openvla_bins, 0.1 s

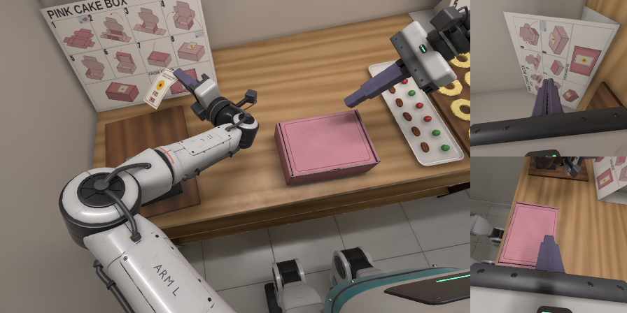R 273 -129 538, -57 41 72, -15 -90 40, 0. L -148 -219 618, -63 -63 45, 20 42 88, 0. Base. Camera 627, -8 -40 -91

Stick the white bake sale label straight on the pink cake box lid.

128 128 128 128 128 128 0 139 123 128 130 134 142 0 128 128 128
